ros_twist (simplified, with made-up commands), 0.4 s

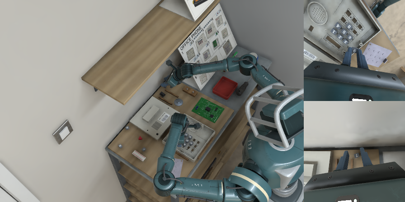R 721 -175 71, 64 11 -76, 18 -98 0, 35. L 435 105 92, 0 1 -100, -52 85 1, 17. Base. Camera -26 770 1639, 38 -42 -82, -81 -59 -8

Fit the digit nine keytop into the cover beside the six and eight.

right_twist: {linear: {x: 0.000, y: 0.000, z: 0.000}, angular: {x: 0.00, y: 0.00, z: 0.00}}
right_gripper: {position: 0.035}
left_twist: {linear: {x: -0.068, y: -0.062, z: -0.045}, angular: {x: -0.01, y: 0.00, z: -1.18}}
left_gripper: {position: 0.011}
cmd_vel: {linear: {x: 0.000, y: 0.000}, angular: {z: 0.000}}
